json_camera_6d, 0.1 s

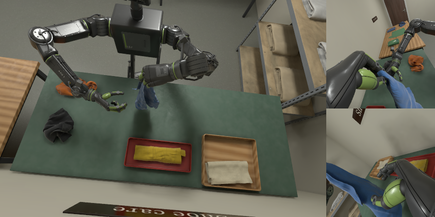R -206 -48 795, 94 -24 23, 30 91 -28, 47, tips 15 16 124, 24 78 125, 6 78 125, -10 40 66, -22 39 59. L -73 -122 627, -46 13 88, 88 -8 47, 0, tips 15 -40 125, 23 -51 126, 6 -49 126, -10 -43 56, -22 -42 51. Base. Camera 1005, 8 -33 -94
{"right": {"position": [-0.206, -0.048, 0.795], "rotation": [0.140, -0.333, -0.932, 0.303, 0.911, -0.280], "gripper": 0.047, "thumb": [0.015, 0.016, 0.124], "index": [0.024, 0.078, 0.125], "middle": [0.006, 0.078, 0.125], "ring": [-0.010, 0.040, 0.066], "little": [-0.022, 0.039, 0.059]}, "left": {"position": [-0.073, -0.122, 0.627], "rotation": [-0.133, -0.988, 0.080, 0.877, -0.080, 0.473], "gripper": 0.000, "thumb": [0.015, -0.040, 0.125], "index": [0.023, -0.051, 0.126], "middle": [0.006, -0.049, 0.126], "ring": [-0.010, -0.043, 0.056], "little": [-0.022, -0.042, 0.051]}, "base": [0.000, 0.000, 0.000]}

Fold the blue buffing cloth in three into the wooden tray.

{"right": {"position": [-0.205, -0.050, 0.796], "rotation": [0.140, -0.332, -0.933, 0.291, 0.914, -0.282], "gripper": 0.047, "thumb": [0.015, 0.016, 0.124], "index": [0.023, 0.077, 0.125], "middle": [0.006, 0.078, 0.125], "ring": [-0.010, 0.041, 0.066], "little": [-0.021, 0.040, 0.059]}, "left": {"position": [-0.073, -0.122, 0.627], "rotation": [-0.132, -0.988, 0.081, 0.878, -0.079, 0.473], "gripper": 0.000, "thumb": [0.021, -0.084, 0.101], "index": [0.018, -0.031, 0.116], "middle": [0.004, -0.028, 0.112], "ring": [-0.010, -0.044, 0.056], "little": [-0.021, -0.041, 0.051]}, "base": [0.000, 0.000, 0.000]}
